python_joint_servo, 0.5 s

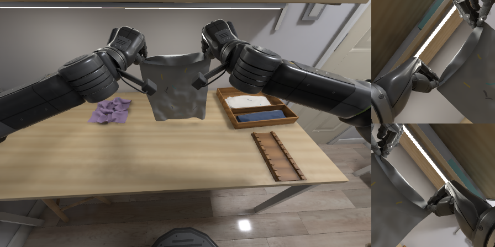R joints 109 42 -80 116 15 -63 62, 623 -99 361, 84 0 -54, 51 34 79, 0, tips 15 36 126, 22 48 125, 4 48 126, -13 47 122, -27 49 109. L joints 101 44 -73 117 14 -63 57, 623 107 347, 84 0 -55, -52 35 -78, 0, tips 16 -37 125, 22 -50 126, 4 -48 126, -12 -47 121, -28 -48 109. Torso joints 175. Base. Head -3 36. Camera 169 -7 496, 69 -4 -72, -5 -100 1
right.servo_j([1.895, 0.736, -1.396, 2.021, 0.270, -1.105, 1.079])
right.gripper.move(0.000)
right.move_thumb(0.015, 0.036, 0.126)
right.move_index(0.022, 0.048, 0.125)
right.move_middle(0.004, 0.048, 0.126)
right.move_ring(-0.013, 0.047, 0.122)
right.move_little(-0.027, 0.049, 0.109)
left.servo_j([1.766, 0.760, -1.279, 2.043, 0.249, -1.105, 1.000])
left.gripper.move(0.000)
left.move_thumb(0.016, -0.037, 0.125)
left.move_index(0.022, -0.050, 0.126)
left.move_middle(0.004, -0.048, 0.126)
left.move_ring(-0.012, -0.047, 0.121)
left.move_little(-0.028, -0.048, 0.109)
torso.move(0.175)
base.move(0.000, 0.000, 0.000)
head.move(-0.053, 0.629)

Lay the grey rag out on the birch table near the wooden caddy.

right.servo_j([1.896, 0.731, -1.397, 2.019, 0.270, -1.108, 1.079])
right.move_thumb(0.016, 0.051, 0.121)
right.move_index(0.020, 0.041, 0.122)
right.move_middle(0.005, 0.044, 0.124)
right.move_ring(-0.013, 0.048, 0.122)
left.servo_j([1.764, 0.765, -1.278, 2.044, 0.249, -1.101, 1.001])
left.move_thumb(0.016, -0.050, 0.121)
left.move_index(0.020, -0.044, 0.124)
left.move_middle(0.005, -0.044, 0.124)
left.move_little(-0.028, -0.049, 0.109)
base.move(0.007, -0.059, 0.000)
head.move(-0.053, 0.631)
